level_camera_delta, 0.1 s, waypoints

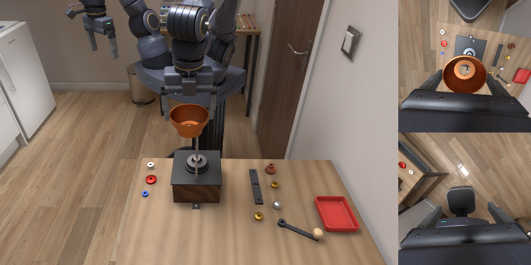R -340 372 971, 0 100 0, -79 0 61, 110. L -24 388 587, 0 100 0, 100 0 6, 101. Base. Camera 1500, 0 61 80, 100 0 0

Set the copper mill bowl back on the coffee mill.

R500500499500500500500 L518495519501502500491 B500500500
